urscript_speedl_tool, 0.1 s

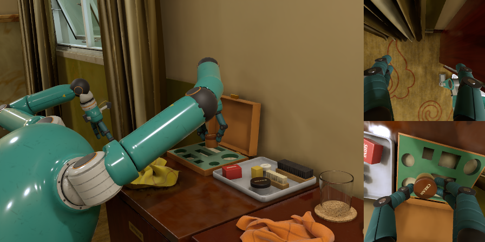R 72 424 1349, 0 100 0, -73 0 69, 38, tips 0 -28 145, 12 28 146, -12 27 146. L -339 479 1594, 29 94 17, 51 0 -86, 126, tips 0 75 145, 12 -74 147, -12 -74 147. Base. Camera 520, -2 26 97, 100 7 0

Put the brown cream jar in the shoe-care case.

speedl(in_tool([0.022, 0.146, 0.006, 0.02, 0.00, 0.22]), a=5) # right
rq_move(208) # right
set_thumb([0.000, 0.000, 0.000]) # right
set_index([0.000, 0.000, 0.000]) # right
set_middle([0.000, 0.000, 0.000]) # right
speedl(in_tool([0.000, 0.000, 0.000, 0.00, 0.00, 0.00]), a=5) # left
rq_move(0) # left
set_thumb([0.000, 0.000, 0.000]) # left
set_index([0.000, 0.000, 0.000]) # left
set_middle([0.000, 0.000, 0.000]) # left
set_base([0.000, 0.000, 0.00])
